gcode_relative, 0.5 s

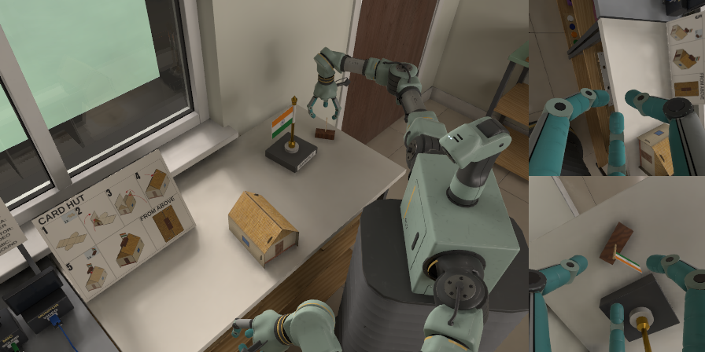R 305 -725 138, -6 -4 -100, 9 99 -5, 75, tips 0 -45 147, 39 23 147, -39 23 147. L 488 267 242, 62 -17 -77, 74 -20 64, 22, tips 0 19 147, 16 -9 146, -17 -10 147. Base. Camera 393 704 1239, 7 -69 -72, -99 -10 0

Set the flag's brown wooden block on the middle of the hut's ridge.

T1 G91 G1 X-12.5 Y-4.2 Z-43.1 A0.0 B0.1 C-0.5 S74.8
T2 G91 G1 X0.0 Y0.0 Z0.0 A0.0 B0.0 C0.0 S22.5
